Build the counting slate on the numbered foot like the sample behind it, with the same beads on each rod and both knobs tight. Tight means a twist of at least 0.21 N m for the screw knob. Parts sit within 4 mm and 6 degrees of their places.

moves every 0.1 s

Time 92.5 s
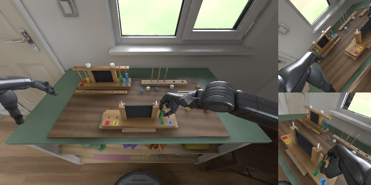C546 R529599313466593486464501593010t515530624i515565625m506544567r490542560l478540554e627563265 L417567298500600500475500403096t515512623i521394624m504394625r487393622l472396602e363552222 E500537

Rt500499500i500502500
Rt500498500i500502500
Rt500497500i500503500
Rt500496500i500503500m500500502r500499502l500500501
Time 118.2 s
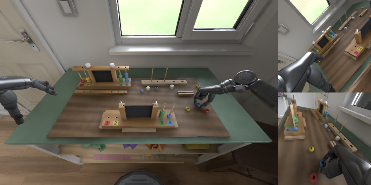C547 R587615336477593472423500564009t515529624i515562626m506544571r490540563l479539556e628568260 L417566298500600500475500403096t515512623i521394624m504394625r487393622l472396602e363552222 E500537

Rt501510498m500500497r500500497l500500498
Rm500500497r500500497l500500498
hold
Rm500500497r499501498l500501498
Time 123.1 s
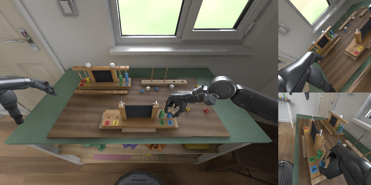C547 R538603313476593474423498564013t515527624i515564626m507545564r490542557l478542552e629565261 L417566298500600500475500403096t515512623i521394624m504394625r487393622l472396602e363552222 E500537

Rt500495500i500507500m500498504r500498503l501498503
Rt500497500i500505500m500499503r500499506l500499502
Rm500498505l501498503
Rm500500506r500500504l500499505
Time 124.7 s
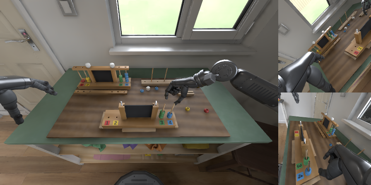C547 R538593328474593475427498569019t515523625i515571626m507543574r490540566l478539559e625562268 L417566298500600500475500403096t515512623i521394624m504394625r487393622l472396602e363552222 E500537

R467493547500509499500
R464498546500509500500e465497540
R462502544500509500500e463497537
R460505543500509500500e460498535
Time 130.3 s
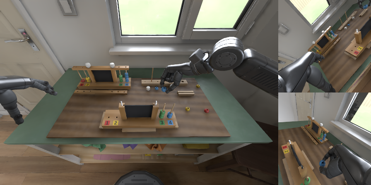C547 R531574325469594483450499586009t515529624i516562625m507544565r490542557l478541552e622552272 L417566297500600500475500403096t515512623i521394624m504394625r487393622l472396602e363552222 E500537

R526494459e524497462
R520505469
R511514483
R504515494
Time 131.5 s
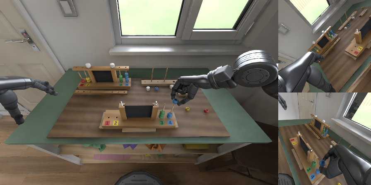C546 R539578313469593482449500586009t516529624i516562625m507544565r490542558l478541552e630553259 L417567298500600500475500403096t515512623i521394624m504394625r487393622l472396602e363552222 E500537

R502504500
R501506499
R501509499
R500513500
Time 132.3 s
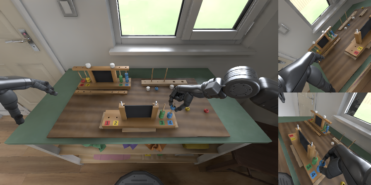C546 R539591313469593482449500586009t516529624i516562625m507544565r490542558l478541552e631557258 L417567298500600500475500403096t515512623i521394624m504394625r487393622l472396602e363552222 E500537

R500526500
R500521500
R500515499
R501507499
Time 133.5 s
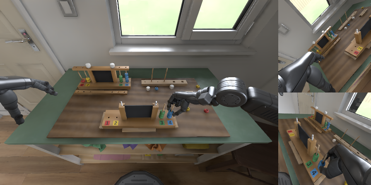C546 R539599314469593482449500586009t516529624i516562625m507544565r490542558l478541552e631560257 L417567298500600500475500403096t515512623i521394624m504394625r487393622l472396602e363552222 E500537

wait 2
Rt500506499i500496499
Rt500502500i500499500
Rt500499500i500501500
R500498500t500498500i500501500
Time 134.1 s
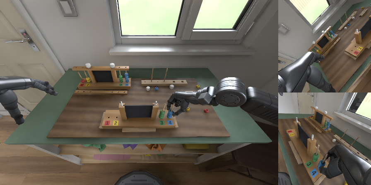C546 R539599314469593482449500586010t516529624i515564626m507544565r490542558l478541552e631560257 L417567298500600500475500403096t515512623i521394624m504394625r487393622l472396602e363552222 E500537

Rt500498500i500502500
Rt500498500i500502500
Rt500496500i500505500m500500502r500499501l500500501
Rm500501504r500500503l500500503
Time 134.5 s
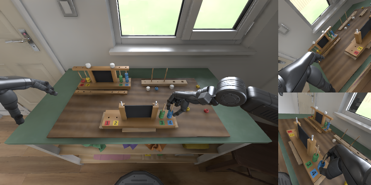C546 R539599314469593482449500586014t516527624i515566625m507544565r490542558l478541552e631560257 L417567298500600500475500403096t515512623i521394624m504394625r487393622l472396602e363552222 E500537

Ri500504500m499499507r500500504
Rm499499507r500499503l501498505
Rm500499504r500500502l501498503
Rm500500502r500500502l501499503
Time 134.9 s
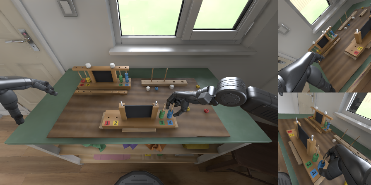C546 R539599314469593482449500586019t515523624i515570625m507543572r490541562l479539558e631560257 L417567298500600500475500403096t515512623i521394624m504394625r487393622l472396602e363552222 E500537

Rm500500502r500500502l500500502
Rr500500502
R502497500r500500502
R507491503r500500502
R512485507501501500500r500499501
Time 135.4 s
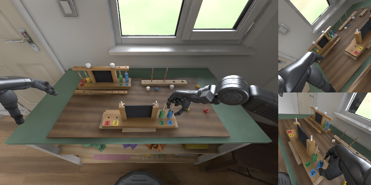C546 R540597315469593482449500586019t515523624i515571625m506543574r490541565l478539559e631560257 L417567298500600500475500403096t515512623i521394624m504394625r487393622l472396602e363552222 E500537

R516480513500506500500r500499501
R516479518500511500500
R511482526500516500500
R504487531500518500500e494494515
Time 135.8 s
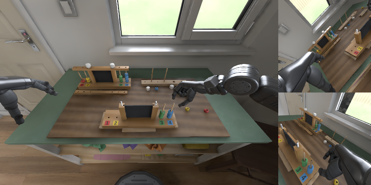C546 R545590323467593488464500593019t515523624i515571625m506543574r490540566l478539559e631558257 L417567298500600500475500403096t515512623i521394624m504394625r487393622l472396602e363552222 E500537

R498493533500519500500
R495497533500520500500
R492500532500520500500
R491501533500520500500
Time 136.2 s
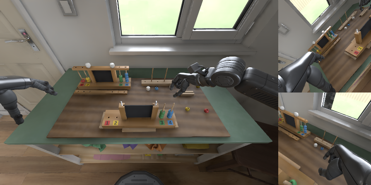C547 R543589336464593496490500599019t515523624i515571625m506543574r490540566l478539559e627557266 L417566298500600500475500403096t515512623i521394624m504394625r487393622l472396602e363552222 E500537

R490503532501519500500
R489504532501520500500
R489506531500520500500
R489507531500520500500e474501529
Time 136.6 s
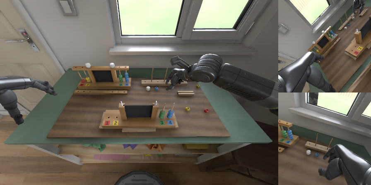C547 R539591350465593506517500599019t515523624i515571625m506543574r490540566l478539559e618558277 L417566298500600500475500403096t515512623i521394624m504394625r487393622l472396602e363552222 E500537

R489509530500520500500e473501527
R488510529501520500500e470503527
R488513528501520500500e468506526
R488517527500520500500e468507524
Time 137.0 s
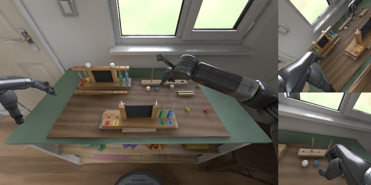C547 R534596362468593515543500590019t515523624i515571625m506543574r490540566l478539559e607559288 L417567298500600500475500403096t515512623i521394624m504394625r487393622l472396602e363551222 E500537

R489520523500519500500
R491523519500518500500
R495526511501514499500
R498524504501509500500
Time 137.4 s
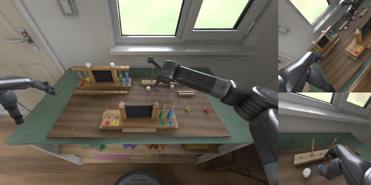C547 R531605369472593522562500579019t515523624i515571625m506543574r490540566l478539559e596563294 L418567297500600500475500403096t515512623i521394624m504394625r487393622l472396602e364552222 E500537

R500514500501504500500
R501505499500502500500
hold
hold
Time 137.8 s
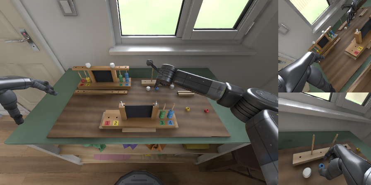C547 R531608369473593523564500577019t515523624i515571625m506543574r490540566l478539559e594566295 L418566297500600500475500403096t515512623i521394624m504394625r487393622l472396602e363552222 E500537

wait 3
R502498499
hold
hold
R501499499
hold
hold
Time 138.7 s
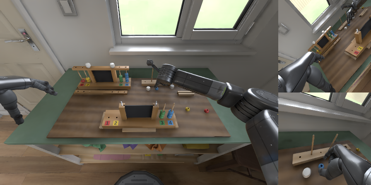C547 R531608369473593523564500577019t515523624i515571625m506543574r490540566l478539559e595566295 L417567297500600500475500403096t515512623i521394624m504394625r487393622l472396602e363552222 E500537

R501507499
R501515499
R501518498
R500514499
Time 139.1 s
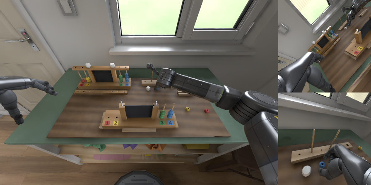C547 R531613369473593523564500577019t515523624i515571625m506543574r490540566l478539559e594568294 L418567297500600500475500403096t515512623i521394624m504394625r487393622l472396602e363552222 E500537

R500508499e500501500
R500504499
R501501499
R501500499
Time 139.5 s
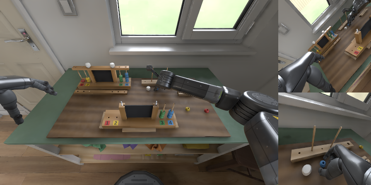C547 R531615369473593523564500577019t516523624i515571625m506543574r490540566l478539559e594568294 L417566297500600500475500403096t515512623i521394624m504394625r487393622l472396602e363552222 E500537

hold
Rt499500500
hold
Rt500505500i500495500
Rt500505500
Rt500505500i500495500
Rt500505500i500495500
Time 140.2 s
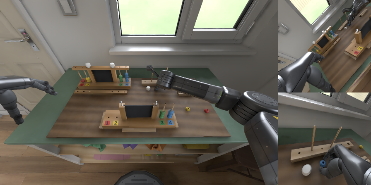C547 R531615369473593523564500577012t515528624i516566626m506543574r490540566l478539559e594568294 L418566297500600500475500403096t515512623i521394624m504394625r487393622l472396602e363551222 E500537

Ri500495500
Rt500504500i500494500
Rt500503499i500496499
Rt500507498i501492498m500500497r500500497l501500498
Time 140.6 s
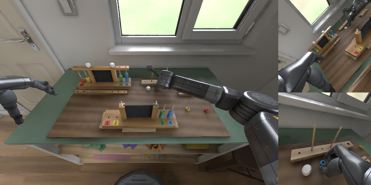C547 R531615369473593523564500577009t515529625i515563626m506543574r490540566l478539559e594568294 L418566297500600500475500403096t515512623i521394624m504394625r487393622l472396602e363551222 E500537

R501495499i501493497
R501487499t500510498i501491498m500500497r500500497l501500497
R502475496500496500500m500500497r500500497
R503467490500490500500t501509498m500500497l500500498
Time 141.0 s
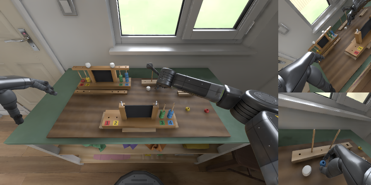C547 R531611368472593522562500578008t515530625i515563626m506543571r490540562l479539556e595567294 L418566297500600500475500403096t515512623i521394624m504394625r487393622l472396602e363551222 E500537

R504463482500484500500m500500497r500500497l500500498
R505463475500482501500e528481485
R506464470500481501500m500500497r500501497l501501498
R506467467500481500500
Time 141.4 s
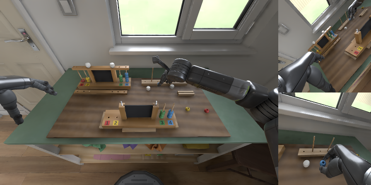C547 R532597360468593516543500590008t515530625i515563626m506544568r490540559l479540554e605560289 L417566297500600500475500403096t515512623i521394624m504394625r487393622l472396602e363551222 E500537

R506469465500481500500
R506470464500481500500m500501498r500501499l500501499
R506471463500481500500
R506473462499481500500
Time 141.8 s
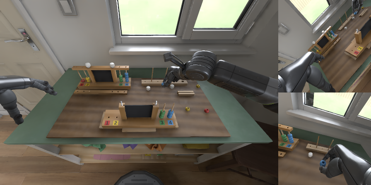C547 R534585345465593507518499598009t515530625i515563626m507545565r490542558l479541553e616555280 L417566297500600500475500403096t515512623i521394624m504394625r487393622l472396602e363551222 E500537

R506475461499481501500e522488475
R507476461499481501500
R507478459500481500500
R506480458500481500500
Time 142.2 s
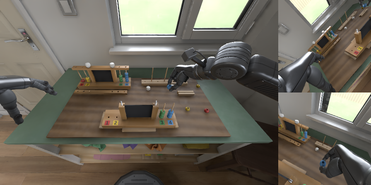C547 R536576329464593498492500600009t515530625i515563626m507545565r490542558l479541553e624551270 L417566297500600500475500403096t515512623i521394624m504394625r487393622l472396602e363551222 E500537

R506487459500481500500
R506495460499482500500
R505506469499485500500
R503515483499490501500
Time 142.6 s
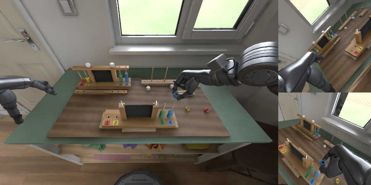C547 R538573314466594489469500595009t515530625i515563626m507545565r490542558l479541553e630552261 L417566297500600500475500403096t515512623i521394624m504394625r487393622l472396602e363552222 E500537

R501516494
R500509499499498500500
R500502500
R501500500500500500500
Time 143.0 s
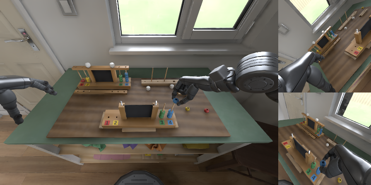C547 R539578313466593487465500594009t515530625i515563626m507545565r490542558l479541553e631553259 L417566297500600500475500403096t515512623i521394624m504394625r487393622l472396602e363551222 E500537

hold
hold
R500499500
hold
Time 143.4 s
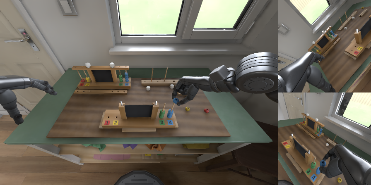C547 R539578313466593487465500594009t515530625i515563626m507545565r490542558l479541553e631554258 L417566297500600500475500403096t515512623i521394624m504394625r487393622l472396602e363551222 E500537

hold
R500500501502500501500
R499501501
R500502500
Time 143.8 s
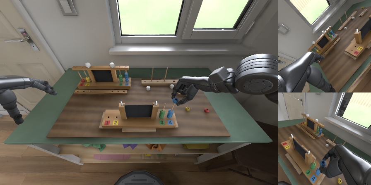C547 R538578313465593489465498594009t515530625i515563626m507545565r490542558l479541553e631554258 L417566297500600500475500403096t515512623i521394624m504394625r487393622l472396602e363551222 E500537

R500504500
R501507500
R501511499
R501515499
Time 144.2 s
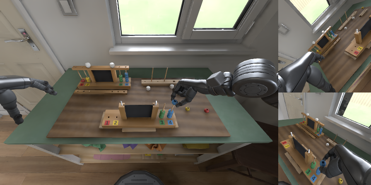C547 R539582313466593489465498594009t515530625i515563626m507545565r490542558l479541553e631555257 L417566297500600500475500403096t515512623i521394624m504394625r487393622l472396602e363551222 E500537

R501521499
R501527499e503505493
R501527498
R501520498
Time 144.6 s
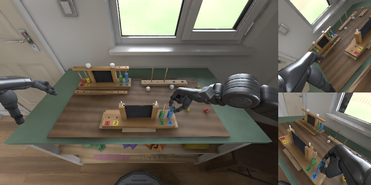C546 R539592313465593489465498594009t515530625i515563626m507545565r490542558l479541553e632558256 L417567298500600500475500403096t515512623i521394624m504394625r487393622l472396602e363552222 E500537

R500512499
R500505500
hold
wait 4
R500499501
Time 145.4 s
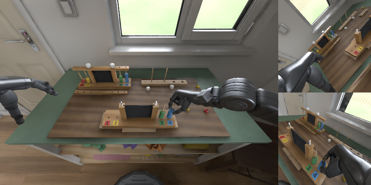C546 R539594313465593489465498594009t515530625i515563626m507545565r490542558l479541553e632559255 L417567298500600500475500403096t515512623i521394624m504394625r487393622l472396602e363552222 E500537

hold
hold
hold
Rt502506499i501493498
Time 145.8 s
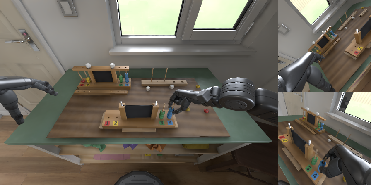C546 R539594313465593489465498594009t515530625i515563626m507545565r490542558l479541553e632559256 L417567298500600500475500403096t515512623i521394624m504394625r487393622l472396602e363552222 E500537

Rt500502499i500498499
Rt500499500i500501500
hold
Rt500498500i500502500
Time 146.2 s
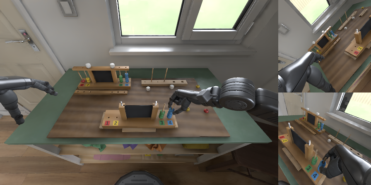C546 R539594313465593489465498594011t515528625i515564626m507545565r490542558l479541553e632559256 L417567298500600500475500403096t515512623i521394624m504394625r487393622l472396602e363552222 E500537

Rt500498500i500502500
Rt500494500i500507500m500500502r500500501l500500501
Rm500499505r500499504l500499502
Rt500497500m500500504l501497503
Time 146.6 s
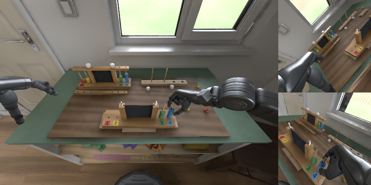C546 R539594313465593489465498594018t515524625i515570626m507544567r490541559l479541553e632559256 L417567298500600500475500403096t515512623i521394624m504394625r487393622l472396602e363552222 E500537

Ri500501499m500500506r500500504l501498503
Ri500499499m500500505r499501503l500499503
Rm500499504r499500503
Rm500500502r500500502l500500502
Rr500500502l500500502
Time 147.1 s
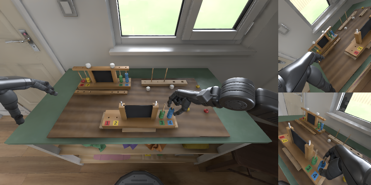C546 R539594313465593489465498594019t515523625i515571625m507544573r490541564l479539557e632559256 L417567298500600500475500403096t515512623i521394624m504394625r487393622l472396602e363552222 E500537

R500498500r500500501
Rr500499501
R502497500r500499501
R508492502
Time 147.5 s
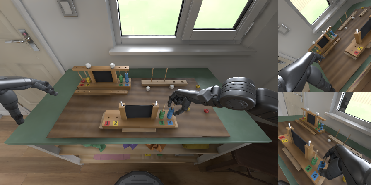C546 R539594313466593489465498594019t515523625i515571625m507544574r490540566l478539559e632558256 L417567298500600500475500403096t515512623i521394624m504394625r487393622l472396602e363552222 E500537

R514484506
R517475516502500499500
R515469527503500497500
R505470539504500495500
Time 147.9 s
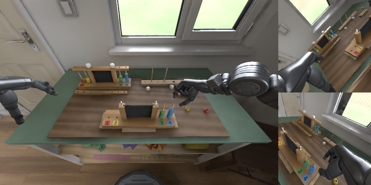C546 R545584321468594491465496594019t515523625i515570625m507544574r490540566l478539559e632556256 L417567298500600500475500403096t515512623i521394624m504394625r487393622l472396602e363552222 E500537

R494474548504501493500
R486478553504501493500e472490548
R482480555504501493500e469489547
R480483554505501493500e465488545
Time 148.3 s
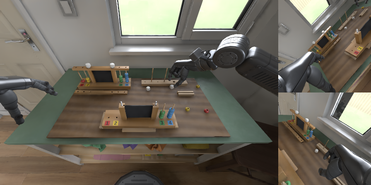C547 R540575342477597496465495594019t515523625i515571625m507544574r490540566l478539559e622552273 L417567298500600500475500403096t515512623i521394624m504394625r487393622l472396602e363551222 E500537

R479486554505501493500e462489542
R478489554506501493500
R477491554506500493500
R476495554505500493500
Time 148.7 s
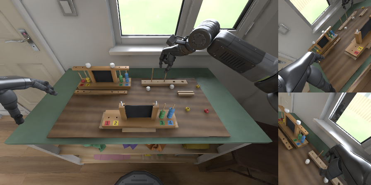C547 R531571364486599502465493593019t515523625i515570625m507544574r490540566l478539559e606548288 L417567298500600500475500403096t515512623i521394624m504394625r487393622l472396602e363552222 E500537

R476498553505501493500
R477506549505501493500
R480514542505501494500e459499519
R488521527504501496500e475504511
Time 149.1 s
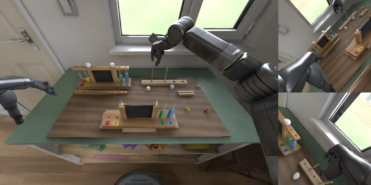C547 R523574382495600507465491593019t515523625i515571625m507544574r490540566l478539559e588546299 L417566297500600500475500403096t515512623i521394624m504394625r487393622l472396602e364551221 E500537

R496522513504501498500
R501515502
R501507499501500500500
hold
